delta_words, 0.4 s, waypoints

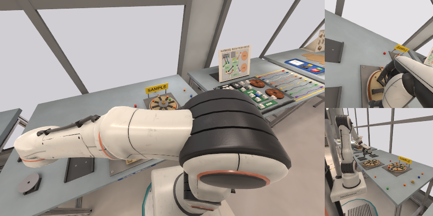R -295 531 259, 1 100 0, 22 -1 97, 43, tips 21 22 177, 21 112 178, 9 62 105, -14 57 94, -30 56 85. Base. Head -8 47. Camera 630, 0 73 68, 100 0 0

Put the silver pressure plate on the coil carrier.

R left 143 down 3 near 71 ccw 15t500500500i500500500m500500500r500500500l500500500 B500500500 E501500
